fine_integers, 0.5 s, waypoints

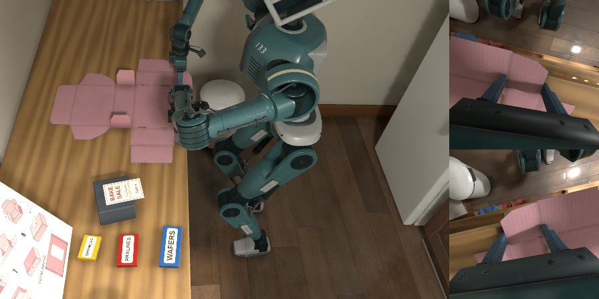R 361 -237 18, 1 5 -100, -1 100 5, 70. L 362 71 17, 0 -7 -100, 0 100 -7, 70. Base. Camera 391 1154 1227, -12 -64 -76, -99 7 10
36067,-23733,1802,-81,31343,847,7035,36155,7096,1729,-16,31351,-1048,7040,0,0,0

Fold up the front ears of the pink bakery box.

36102,-20644,6371,-9,31238,1999,3541,36148,3909,6219,57,31337,-2167,3464,0,-1,0
